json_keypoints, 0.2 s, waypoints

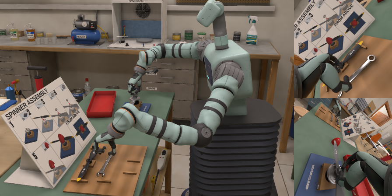R 497 -66 89, 0 -1 -100, 71 70 -1, 3, tips 15 27 90, 15 49 91, 6 37 58. L 588 466 47, 1 0 -100, -98 19 -1, 14, tips 14 -20 91, 14 -58 91, 5 -37 62. Base. Camera 416 1499 683, 1 -93 -36, -100 0 -1
{"right": {"points": [497.1, -65.1, 209.0, 488.9, -74.1, 89.0, 505.2, -57.9, 88.9], "thumb": [14.7, 27.2, 89.6], "index": [15.2, 49.1, 91.4], "middle": [5.6, 36.6, 57.5]}, "left": {"points": [587.1, 465.9, 167.3, 571.2, 468.8, 47.2, 604.9, 462.4, 47.5], "thumb": [14.0, -20.4, 90.8], "index": [14.4, -57.8, 91.5], "middle": [5.3, -36.7, 62.3]}, "base": [0.0, 0.0, 0.000]}

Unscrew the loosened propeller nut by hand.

{"right": {"points": [497.5, -64.4, 208.5, 493.9, -73.7, 88.5, 501.3, -55.2, 88.5], "thumb": [15.1, 31.9, 87.1], "index": [16.3, 41.9, 87.9], "middle": [5.5, 36.6, 55.9]}, "left": {"points": [587.1, 465.7, 167.3, 570.8, 468.7, 47.2, 605.1, 462.2, 47.5], "thumb": [13.9, -20.3, 90.8], "index": [14.8, -58.3, 91.9], "middle": [5.4, -36.8, 62.4]}}
